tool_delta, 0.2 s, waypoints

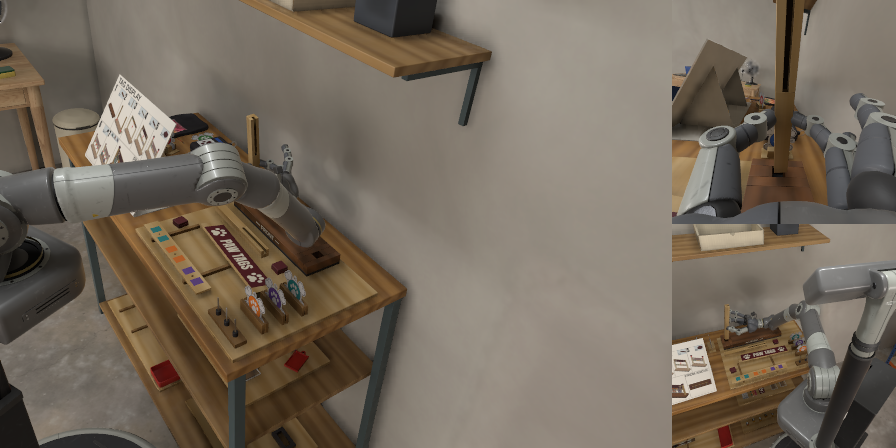R -150 771 1378, -55 -13 83, 84 -11 53, 16, tips 0 -22 174, 30 94 176, 0 18 177, -30 99 175. Base. Camera 937, 6 57 82, 99 -10 0

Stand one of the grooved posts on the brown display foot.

R498500502499500500485t500539477i500501500m500443458r500500500
